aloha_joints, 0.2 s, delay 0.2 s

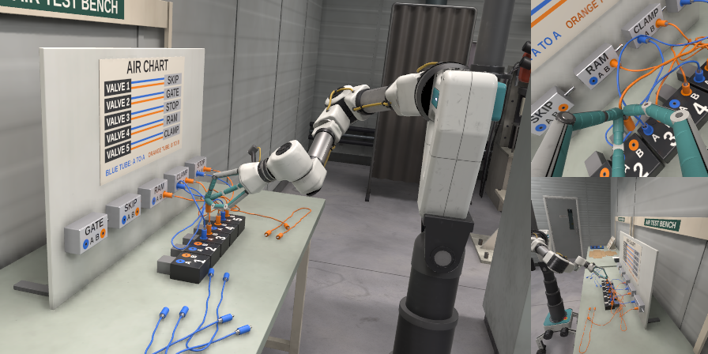R joints 74 53 -117 128 -1 -88 -92, 588 -236 173, 81 -25 -53, -59 -31 -75, 0, tips 0 0 199, 9 7 199, -6 1 197. Torso joints 485. Base. Camera 153 1034 607, 21 -94 -26, -97 -23 7
[1.284, 0.925, -2.046, 2.239, -0.023, -1.533, -1.607, 0.00, 0.000, 0.000, 0.199, 0.009, 0.007, 0.199, -0.006, 0.001, 0.197, 0.485, 0.000, 0.000, 0.000]

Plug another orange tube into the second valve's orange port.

[1.194, 0.802, -2.111, 2.075, -0.196, -1.533, -1.584, 0.00, 0.000, 0.007, 0.197, 0.001, 0.000, 0.196, 0.000, 0.000, 0.196, 0.485, 0.000, 0.000, 0.000]
